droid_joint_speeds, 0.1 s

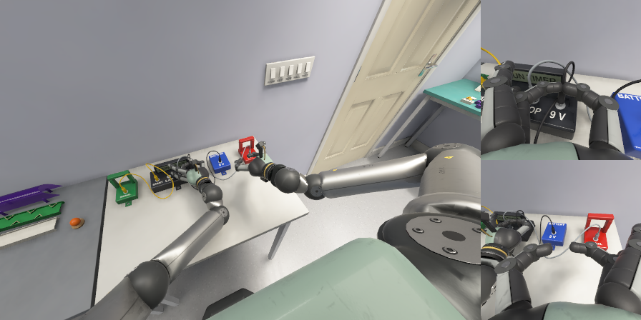R joints 55 72 -98 129 28 -41 155, 572 -238 968, 91 21 -37, 22 -98 -1, 24, tips 0 -22 129, 23 103 129, 0 20 130, -23 99 132. L joints 34 -11 -70 48 66 -29 113, 718 -26 879, 97 21 -13, 21 -98 -8, 0, tips 0 11 130, 23 -77 146, 0 -5 132, -23 -78 145. Torso joints 752. Base. Camera 127 -34 1478, 63 -27 -73, -39 -92 0

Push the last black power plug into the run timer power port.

[0.00, 0.00, 0.00, 0.00, 0.00, 0.00, 0.00, 0.81, 0.000, 0.000, 0.000, 0.000, 0.000, 0.000, 0.000, 0.000, 0.000, 0.000, 0.000, 0.000, -0.04, 0.02, -0.02, 0.05, 0.04, 0.01, -0.03, 1.00, 0.000, 0.000, 0.000, 0.000, 0.000, 0.000, 0.000, 0.000, 0.000, 0.000, 0.000, 0.000, 0.000, 0.000, 0.000, 0.00]
